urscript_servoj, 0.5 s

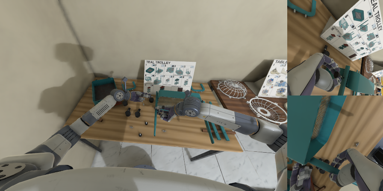R joints 53 52 -77 122 -119 52 -6, 462 -52 158, 31 90 -30, -1 -31 -95, 16, tips 15 31 124, 23 62 126, 6 62 125, -10 43 56, -22 42 51. L joints 30 29 -41 93 71 -45 89, 572 5 158, -4 -99 -11, -71 -5 70, 14, tips 15 -31 124, 24 -59 125, 6 -60 126, -10 -43 56, -22 -42 51. Torso joints 690. Base. Head 5 49. Camera 127 6 678, 65 5 -76, 8 -100 0
servoj([0.9259, 0.9032, -1.3433, 2.1227, -2.0736, 0.9048, -0.1055]) # right
rq_move(212) # right
set_thumb([0.015, 0.031, 0.124]) # right
set_index([0.023, 0.062, 0.126]) # right
set_middle([0.006, 0.062, 0.125]) # right
set_ring([-0.010, 0.043, 0.056]) # right
set_little([-0.022, 0.042, 0.051]) # right
servoj([0.5162, 0.5059, -0.7190, 1.6285, 1.2421, -0.7898, 1.5558]) # left
rq_move(218) # left
set_thumb([0.015, -0.031, 0.124]) # left
set_index([0.024, -0.059, 0.125]) # left
set_middle([0.006, -0.060, 0.126]) # left
set_ring([-0.010, -0.043, 0.056]) # left
set_little([-0.022, -0.042, 0.051]) # left
set_torso([0.690])
set_base([0.000, 0.000, 0.0000])
set_head([0.0817, 0.8588])

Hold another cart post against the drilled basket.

servoj([0.8139, 0.9712, -1.3230, 2.0649, -1.9143, 0.5939, -0.2978]) # right
rq_move(251) # right
set_thumb([0.016, 0.041, 0.121]) # right
set_index([0.023, 0.056, 0.124]) # right
set_middle([0.006, 0.056, 0.122]) # right
set_little([-0.021, 0.041, 0.052]) # right
servoj([0.5271, 0.4951, -0.7424, 1.6252, 1.2231, -0.7762, 1.5787]) # left
rq_move(255) # left
set_thumb([0.016, -0.042, 0.121]) # left
set_index([0.023, -0.054, 0.123]) # left
set_middle([0.006, -0.054, 0.123]) # left
set_ring([-0.010, -0.042, 0.056]) # left
set_little([-0.021, -0.041, 0.051]) # left
set_torso([0.691])
set_head([0.0829, 0.8592])
